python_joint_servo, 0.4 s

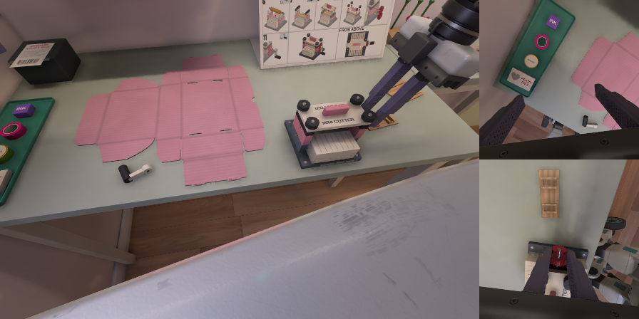R joints 125 92 -111 116 -75 96 126, 345 -394 74, 4 21 -98, -98 18 0, 28. L joints 127 33 -117 60 -61 101 -128, 551 299 218, 0 0 -100, 50 -87 0, 128. Torso joints 234. Base. Head -19 57. Camera 136 -23 390, 51 -18 -84, -33 -94 0
right.servo_j([2.176, 1.611, -1.934, 2.018, -1.304, 1.668, 2.201])
right.gripper.move(0.028)
left.servo_j([2.208, 0.572, -2.044, 1.044, -1.068, 1.755, -2.229])
left.gripper.move(0.128)
torso.move(0.234)
base.move(0.000, 0.000, 0.000)
head.move(-0.340, 0.995)

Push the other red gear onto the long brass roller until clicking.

right.servo_j([2.170, 1.594, -1.931, 2.023, -1.307, 1.668, 2.219])
right.gripper.move(0.043)
left.servo_j([2.210, 0.575, -2.044, 1.043, -1.070, 1.757, -2.232])
